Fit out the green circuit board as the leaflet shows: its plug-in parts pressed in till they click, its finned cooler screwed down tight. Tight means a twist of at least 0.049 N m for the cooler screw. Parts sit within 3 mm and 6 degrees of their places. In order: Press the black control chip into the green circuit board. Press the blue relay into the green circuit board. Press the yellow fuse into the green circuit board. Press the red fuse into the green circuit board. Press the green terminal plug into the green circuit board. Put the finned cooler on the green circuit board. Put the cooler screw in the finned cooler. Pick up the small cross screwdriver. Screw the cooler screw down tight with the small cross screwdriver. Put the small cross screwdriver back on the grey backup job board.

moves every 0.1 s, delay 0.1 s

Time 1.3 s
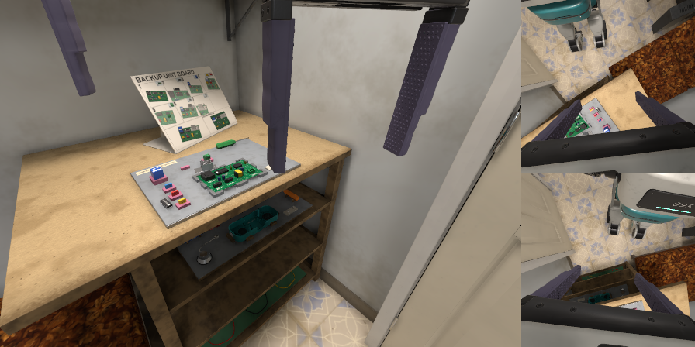C531 R519529304500600500404500473128e586483278 L430516316500600500404500473128e419484251 E484531

hold
R500498500 L500498500
R500493500e500493500 L500493500e500493500
R500487500e500486500 L500487500e499485499
R500481500e500481500 L500481500e500481500
R500477500e499480500 L500476500e503481502
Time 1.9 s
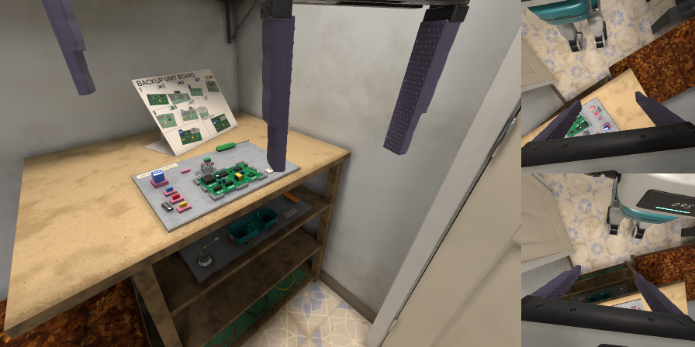C531 R519528304500600500404500473128e586483278 L430515316500600500404500473128e420485251 E484531

R500475500e498479500 L500475500e506479501
R500478500e499480500 L500478500e504479500
R500480500e500480500 L500480500e501479500
R500481500e500480500 L500481500e500480500
R500480500e500480500 L500481500e501480500
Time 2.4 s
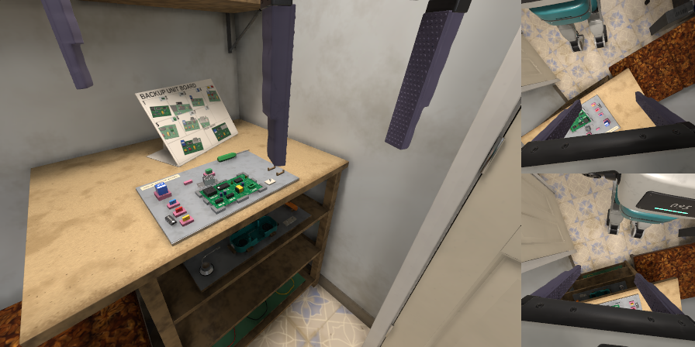C531 R519527304500600500404500473128e586483278 L430514316500600500404500473128e421484251 E484531

R500482500e501481500 L500481500e498481500
R500481500e500480500 L500480500e499480500
R500481500e500480500 L500481500e499480500
R500480500e500480500 L500481500e499481500
R500481500e500481500 L500481500e500481500
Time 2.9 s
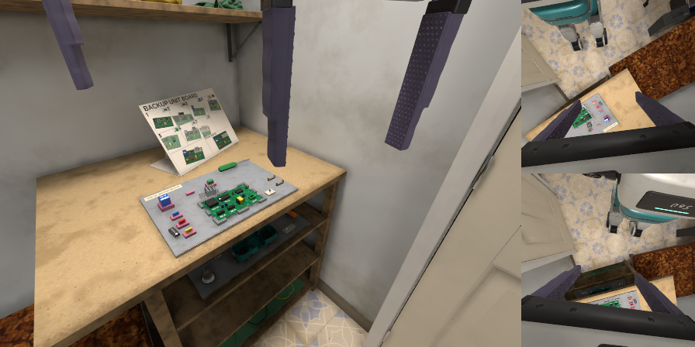C531 R519527304500600500404500473128e586483278 L430514316500600500404500473128e421484251 E484531

R500481500e500481500 L500481500e500481500
R500483500e501481500 L500483500e496482500
R500488500e502482501 L500488500e493482498
R500495500 L500494501e496489498
hold
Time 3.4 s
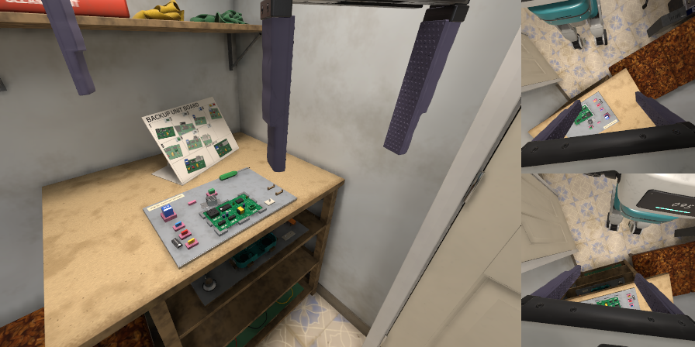C531 R519529304500600500404500473128e586483278 L430516316500600500404500473128e420484251 E484531

L500500500
hold
hold
R500499500 B500500499
B500500494
B500500485
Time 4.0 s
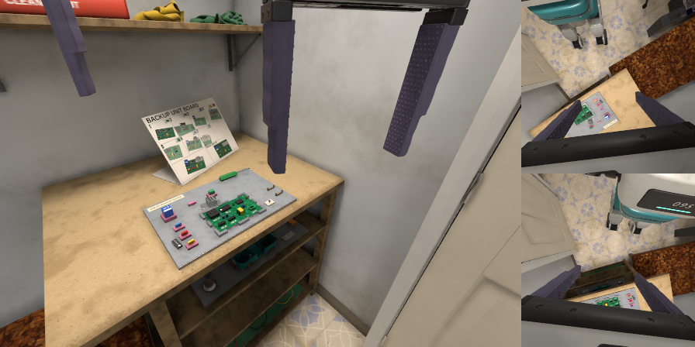C531 R519529304500600500404500473128e586483278 L430516316500600500404500473128e419484251 E484531

B500500475
L501500500 B499500467
B499500460
L501500500 B499500452
R501500500 B499500445
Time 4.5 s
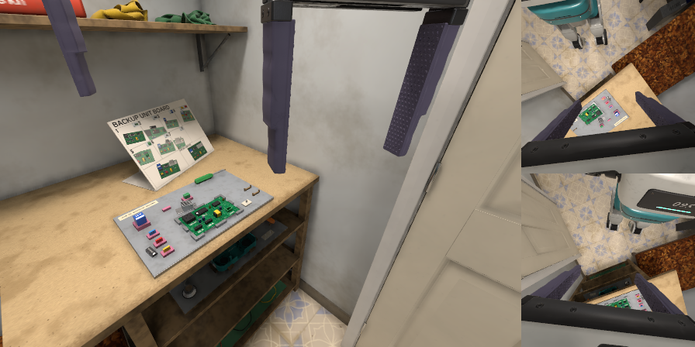C531 R519529304500600500404500473128e585483279 L430516316500600500404500473128e419484249 E484531

R501500500 L501500501 B499500439
B499500433
B499500429
B499500425
B499500422
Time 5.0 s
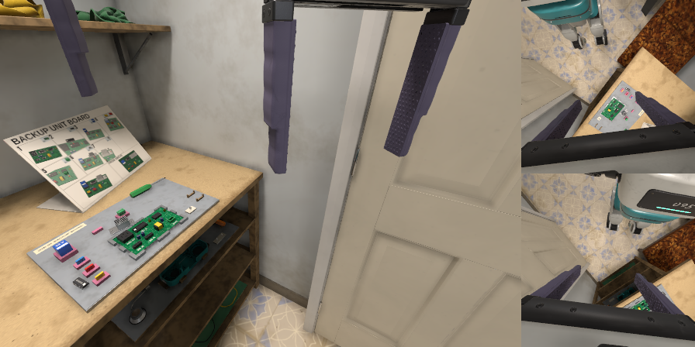C531 R519529304500600500404500473128e585483280 L430516316500600500404500473128e418484249 E484531

R501500500 B498500421
L501499500 B498500420
B499500420
B499500421
B499500424
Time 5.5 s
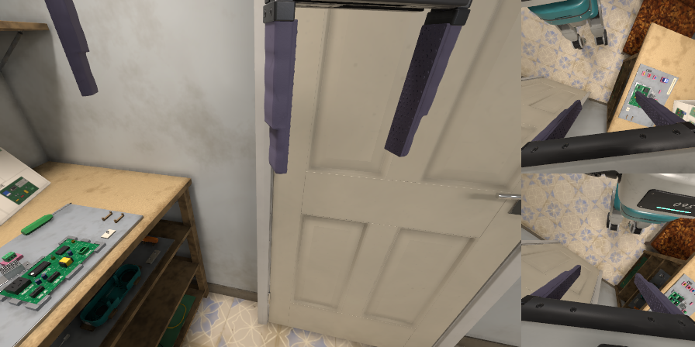C531 R519529304499600500404500473128e585483280 L431516316500600500404500473128e419484249 E484531

B499501427
B499501431
L499500500 B499500435
L499500500 B499499441
R500500500 B499500448
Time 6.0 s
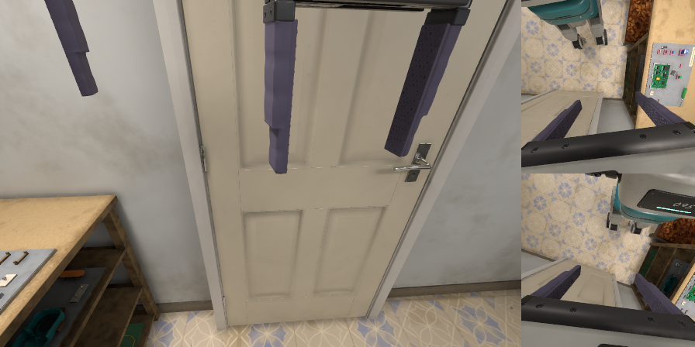C531 R519529304500600500404500473128e585483280 L431516316500600500404500473128e419484249 E484531

B499500456
B499500463
B499500471
L499500500 B500500480
R499500500 L499500499 B500500489
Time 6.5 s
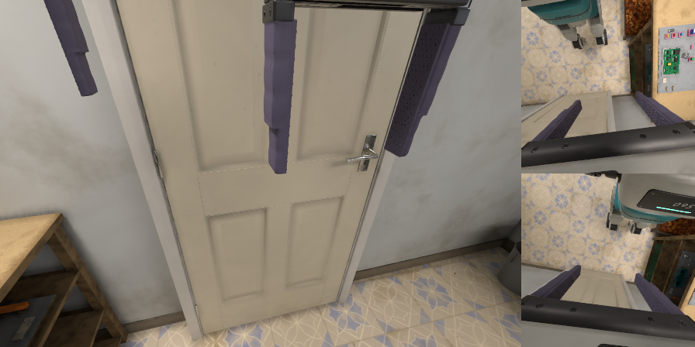C531 R519529304499600500404500473128e586483278 L430516316500600500404500473128e419484250 E484531

L498500499
B503500505
L500500500 B507500514
R499500501 B511500521
L499501501 B514500528
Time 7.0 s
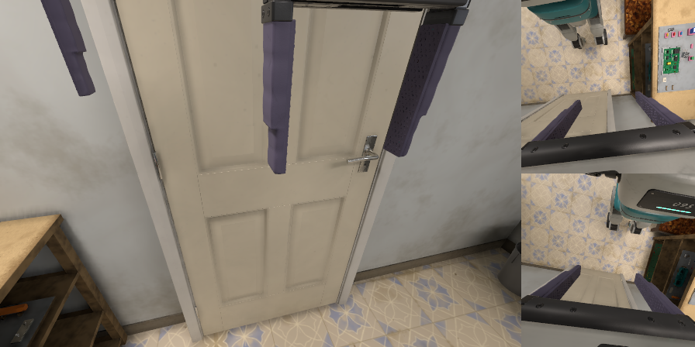C531 R519529304500600500404500473128e587483277 L430516316500600500404500473128e419484251 E484531

B518501535
R499500500 B522501542
B525501549
L499501501 B527501555
B530502560
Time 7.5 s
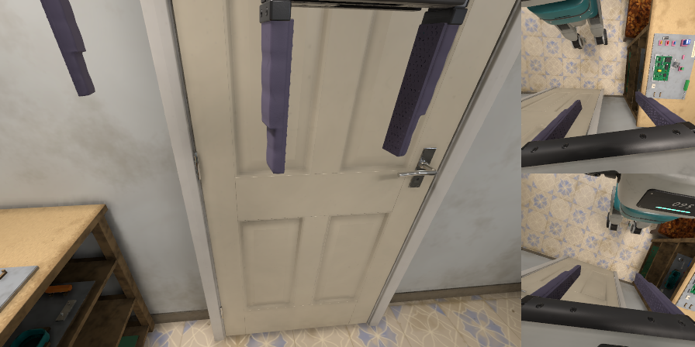C531 R519529304500600500404500473128e588483274 L430516316500600500404500473128e420484251 E484531

R499500500 L499500499 B533502565
B535502570
B537503573
B539503576
B540503579
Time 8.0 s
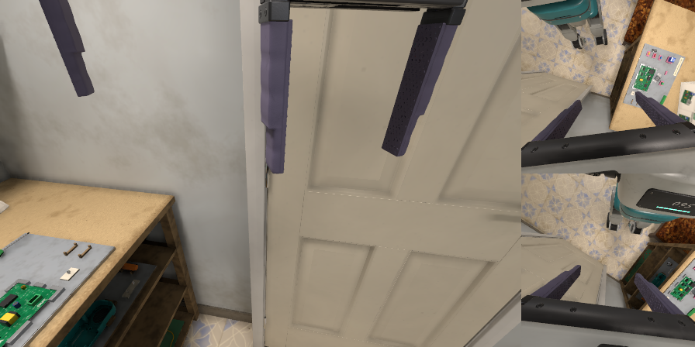C531 R519529304500600500404500473128e588483273 L430516316500600500404500473128e420484251 E484531

L499500500 B540503580
B541503581
B541503582
B541503581
B540503580
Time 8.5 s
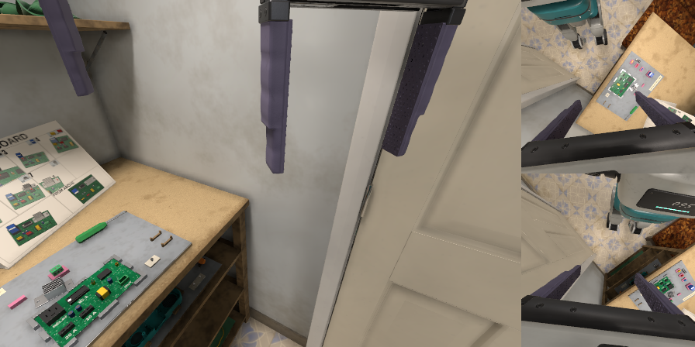C531 R519529304500600500404500473128e589482273 L430516316500600500404500473128e420484251 E484531

B539503578
B538503575
B536502572
B534502568
B532502563
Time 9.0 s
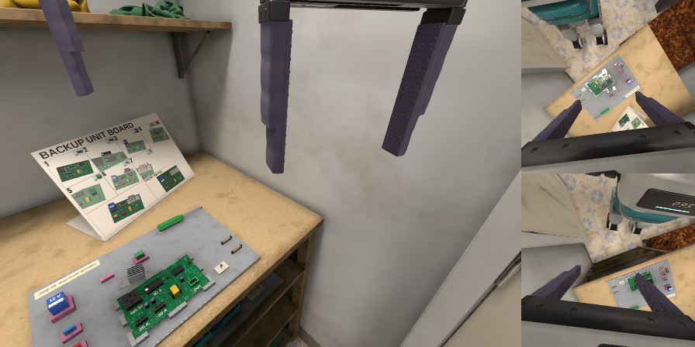C531 R519529304500600500404500473128e588482274 L430516316500600500404500473128e420484250 E484531

B529502558
B526501553
B524501547
L501500500 B520501540
B516500533
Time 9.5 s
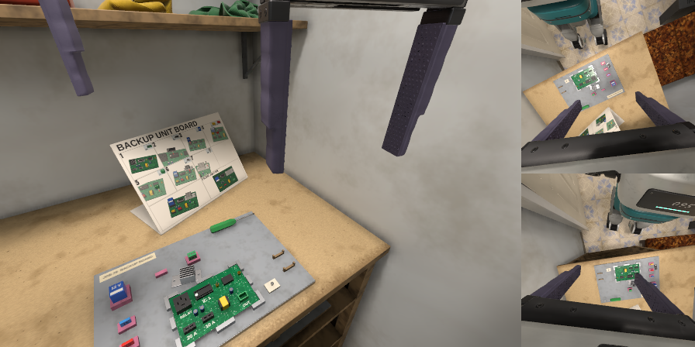C531 R519529304500600500404500473128e587483276 L430516316500600500404500473128e420484250 E484531

R501499499 L501500499 B513500525
B510500518
L502499500 B506500511
hold
R501500499
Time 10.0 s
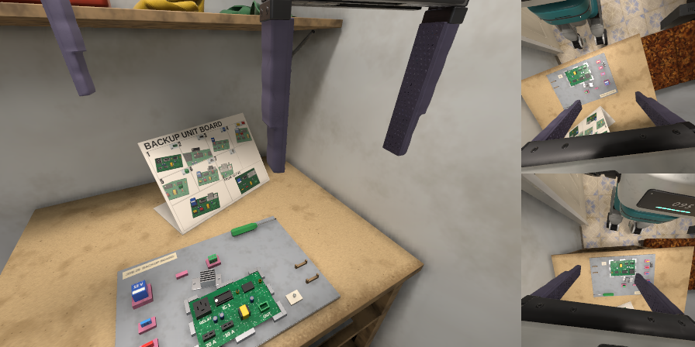C531 R519529304500600500404500473128e586482277 L430516316500600500404500473128e419484250 E484531

hold
hold
L499501501
hold
hold
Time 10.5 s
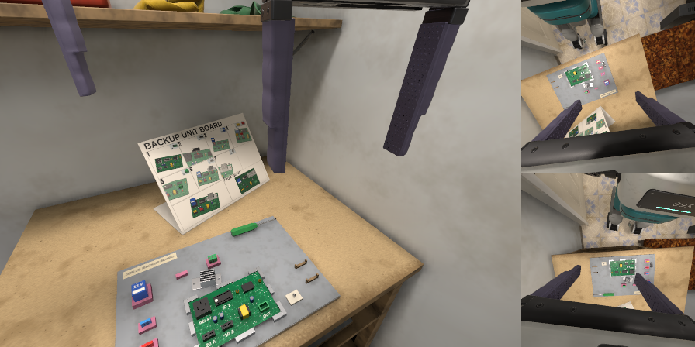C531 R519529304500600500404500473128e586483278 L430516316500600500404500473128e419484251 E484531

hold
E508511
E525533
E541555
E546560
E534545
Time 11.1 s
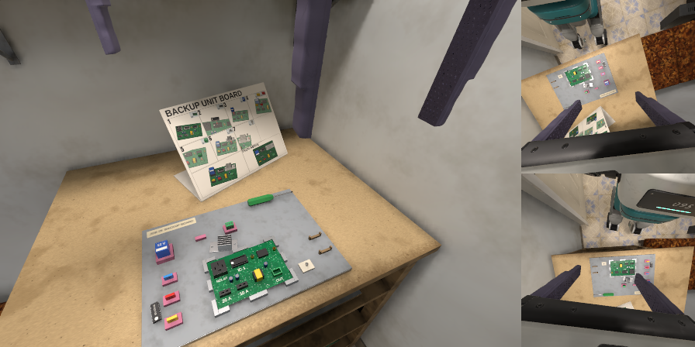C539 R527525302500600500401500484128e591479269 L440513324500600500401500484128e422481260 E491539

hold
hold
hold
hold
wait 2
R503507506e504507507 L497509498500500491460
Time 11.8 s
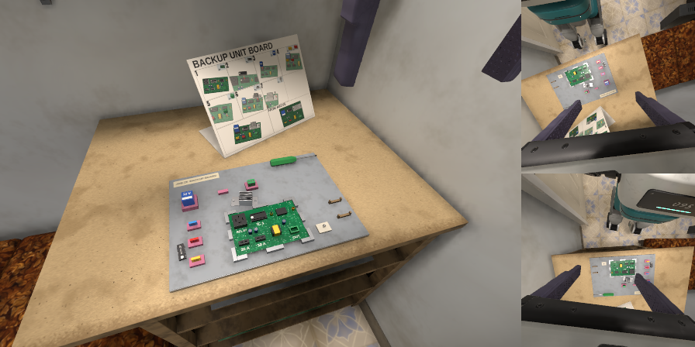C546 R534523300500600500400500493128e594477261 L449510330500600500400500493128e425478268 E496546

R507516512e509513514 L494520496499500481460
R509525519 L490530491499498472460
R511531524 L490536485500495467460
R513535526 L487536478501490467460e416542459
R514535527 L484534475502486470463e424550448
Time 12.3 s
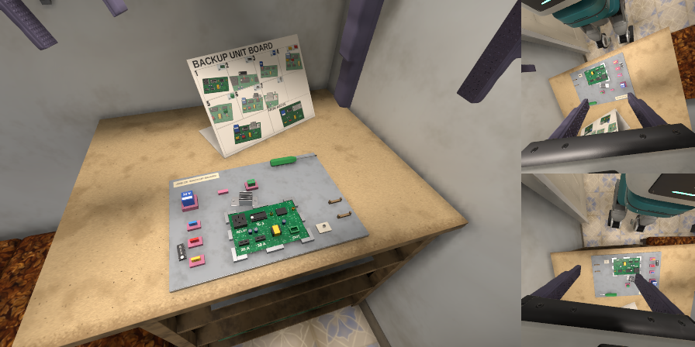C546 R538534308500600500400500493128e599483267 L446523326537593501408537490088e396487260 E496546

R516536528 L484536475502481475500e435559442
R516537529 L485541475501477479500e448568440
R516537529 L491546478497474485500e464571449
R515537529 L497549483492471491500e479566462
R516538529 L500549488488470498500e490547476
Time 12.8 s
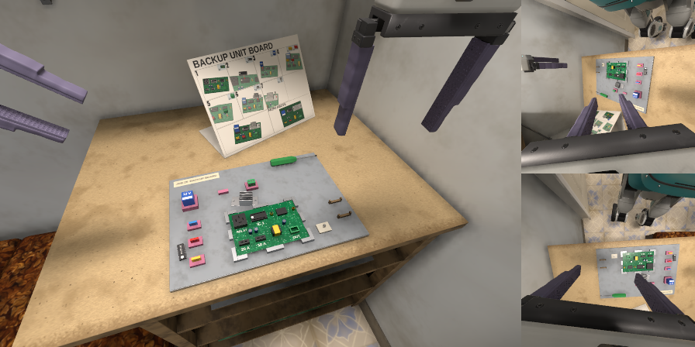C546 R546554323500600499400500493128e603493275 L438545313568569525442572461051e364520230 E496546

R516538529 L501546492485471503500
R516538529 L502543495483471506500
R515537529 L502540496482472508500
R515537529 L502538495482473510500
R514536528 L504537494482472511500
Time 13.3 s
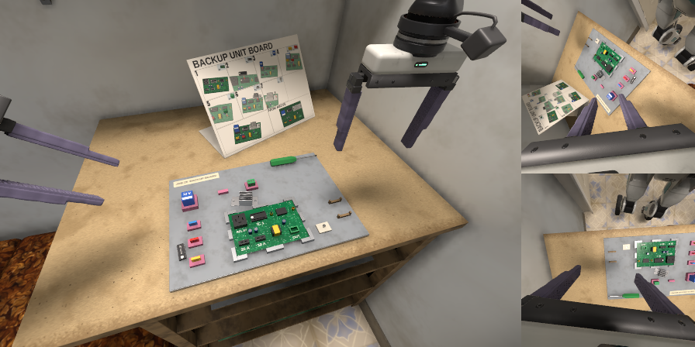C546 R555575339500600499400500493128e603503283 L439570309546581538473553420051e362530226 E496546

R512529523e498519512 L508539494480471511500
R509521516 L513541494478470511500
R505511509 L521542494477470511500e543469575
L530542495478471510500e552485578
R500500501 L528541496483478507500e546497560
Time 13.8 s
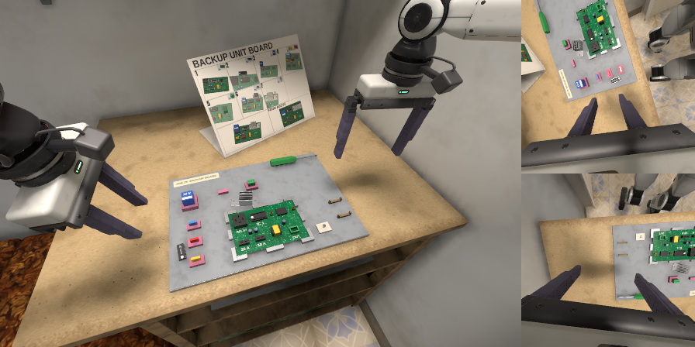C546 R560589350500600500400500493128e602511288 L445592306509598517516515402051e376509256 E496546

L518538497491487504500e530506537
L508535498497494501500e515513521
L502531499499498499500e507513512
L500521500500499499500
L500508501
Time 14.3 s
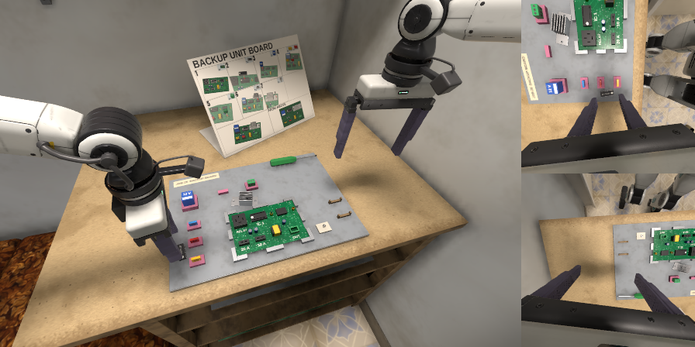C546 R560589350500600500400500493128e602511288 L454613304500600499538500408051e392513277 E496546

L500502500
L500501500
hold
hold
L500500500
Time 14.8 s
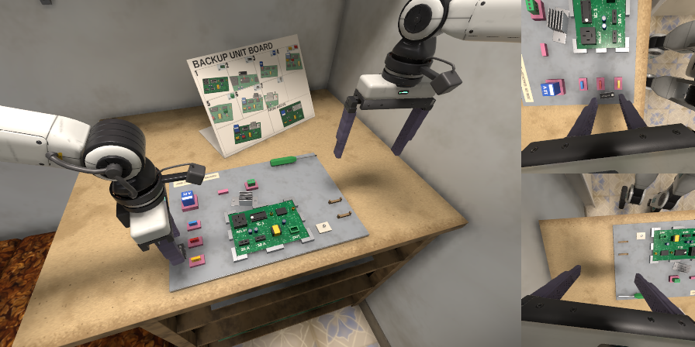C546 R560589350500600500400500493128e602511288 L454615304500600500539500408051e392514278 E496546

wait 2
L500507501
L500514502500501500500
L500514502
L500510501
L500506500
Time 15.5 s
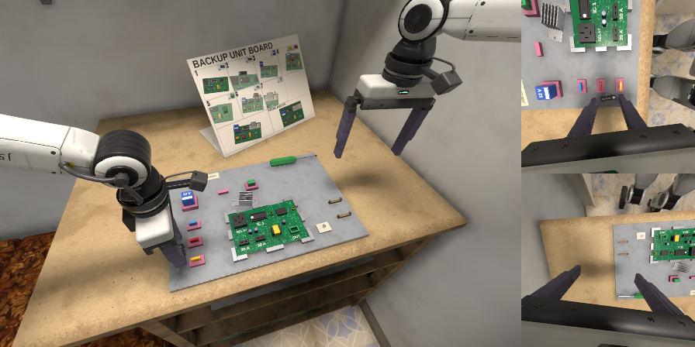C546 R560589350500600500400500493128e602511288 L454620305500600500538500407051e393516280 E496546

L500503499
L500502500
hold
L500500500
L500499500500500500460
L500499500500500500460
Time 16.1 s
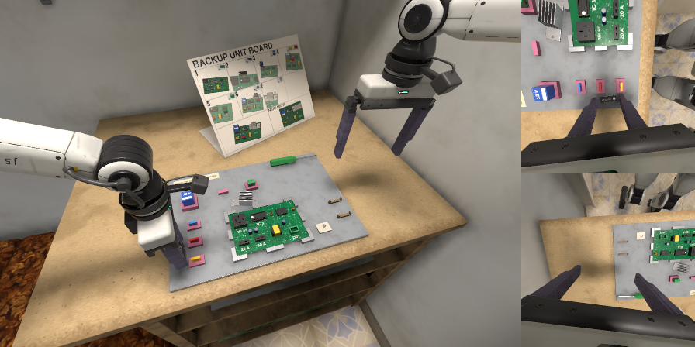C546 R560589350500600500400500493128e602511288 L454621305500600500538500407051e393517280 E496546

L500500500500500500460
hold
L500500500500500500463
hold
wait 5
L500489500
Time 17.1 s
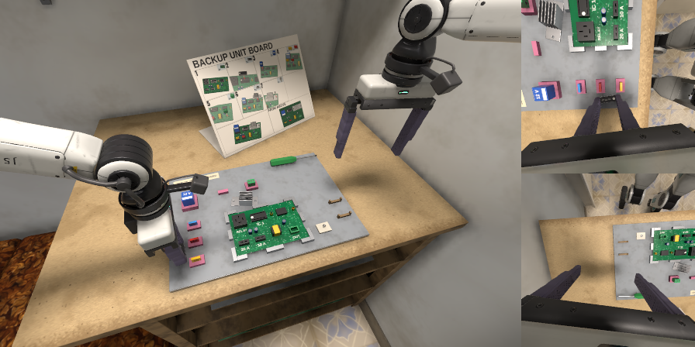C546 R560589350500600500400500493128e602511288 L454621305500600500538500407036e393517280 E496546

L502478501500502500500
L510475505500511500500
L519478510500521500500
L530488516500533501500
L537498520500542501500e533504523
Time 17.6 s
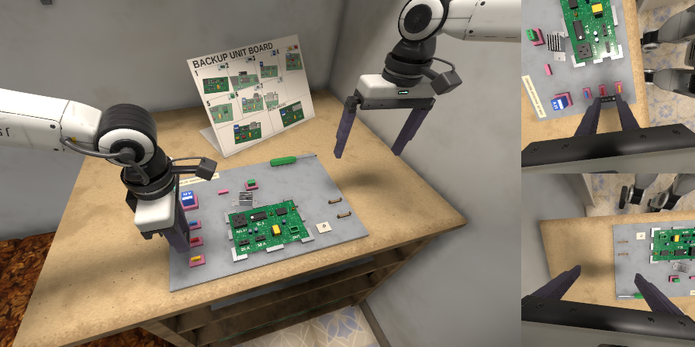C546 R560589350500600500400500493128e602511288 L460611308500600500515500401036e395513280 E496546

L540503522500545500500e536507523
L540503522500545499500
L540502522500545499500
L540502522501545499500
L540503522501545499500
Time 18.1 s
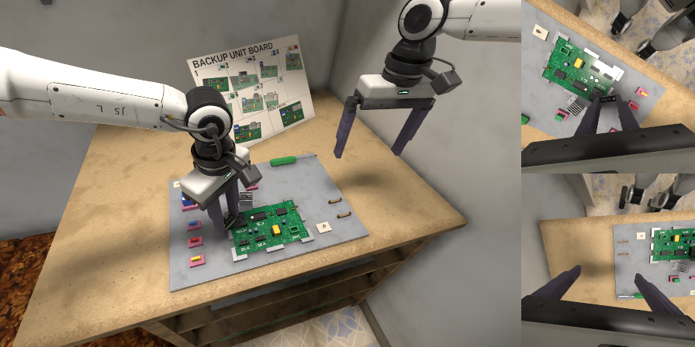C546 R560589350500600500400500493128e602511288 L482612320500600499435499424036e415519292 E496546

L537503520501543500500
L527506515501531500500
L516509509501518500500
L507507504501509499500
L502503502
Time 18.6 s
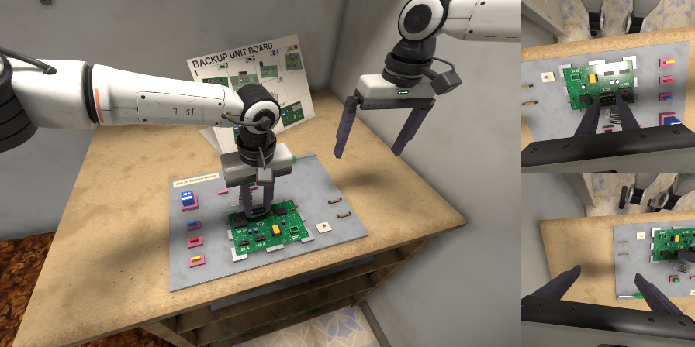C546 R560589350500600500400500493128e602511288 L497615328500600500404499472036e431527298 E496546

hold
L499502500
hold
hold
hold
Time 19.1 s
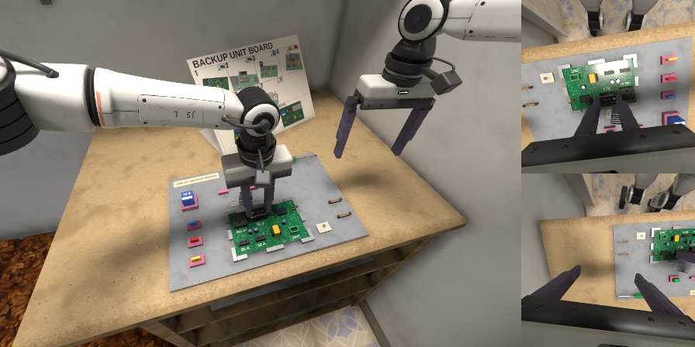C546 R560589350500600500400500493128e602511288 L497616328500600500404500473036e431528298 E496546

hold
hold
L500503500
L501506499
L501508499e503499500
L500507500e505500501
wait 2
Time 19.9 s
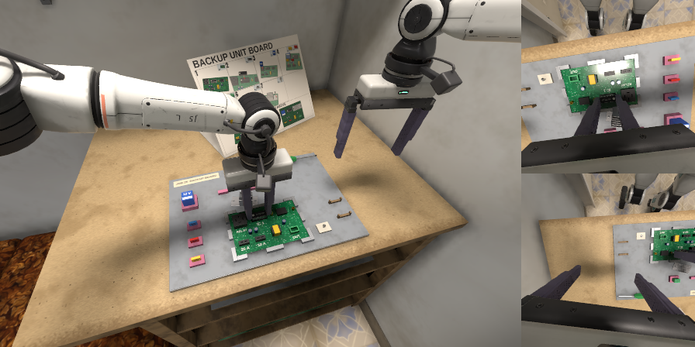C546 R560589350500600500400500493128e602511289 L497618328500600500404500473036e432528298 E496546

hold
L499501501
L499499501
L500501501
L500503500
L500503500
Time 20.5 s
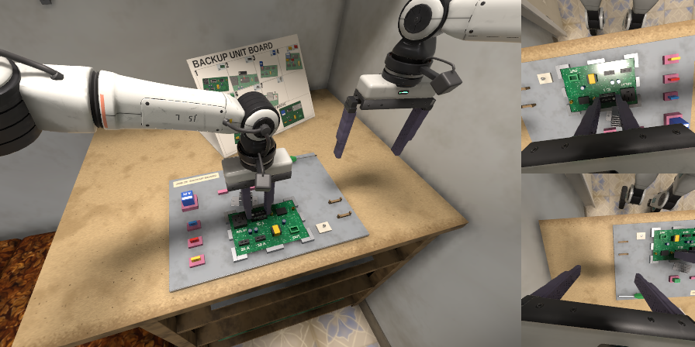C546 R560589350500600500400500493128e602511288 L497618328500600500404500473036e432528298 E496546

hold
L500501500
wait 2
L500504500
L500507500
L500510500
L500513500
